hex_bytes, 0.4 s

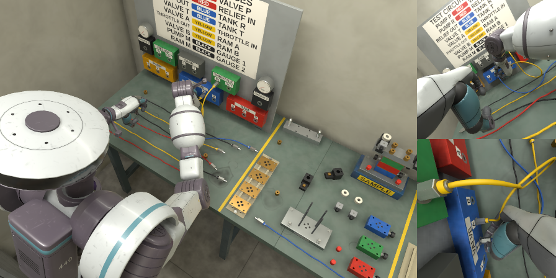R -66 1166 1151, -11 36 93, 25 91 -32, 0, tips 14 50 150, 23 78 156, 9 56 79. L -285 1107 943, 24 91 35, -50 43 -75, 19, tips 24 -31 134, 25 -86 135, 9 -54 92. Base. Camera 2067, 1 80 59, 100 -2 0

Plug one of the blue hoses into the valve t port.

800800800800800800FFF800800800800800800800800800800800800800800800D7A800800800800800800800800800800800800
